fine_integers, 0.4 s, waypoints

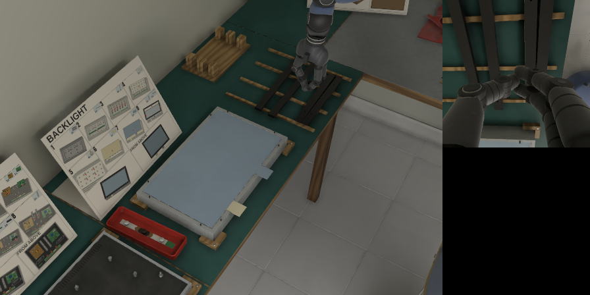R 751 -555 96, 5 -1 -100, -100 9 -5, 0, tips 0 -6 175, 15 6 177, -15 6 177. Base. Camera 233 793 1304, 36 -57 -74, -84 -54 0
75120,-55484,9568,-21007,22912,-576,0,0,-586,17518,1517,559,17727,-1517,608,17684,0,0,0

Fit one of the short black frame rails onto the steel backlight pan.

72736,-60149,5527,-22160,21673,-577,0,0,-642,17574,1517,597,17773,-1517,726,17750,2,0,1
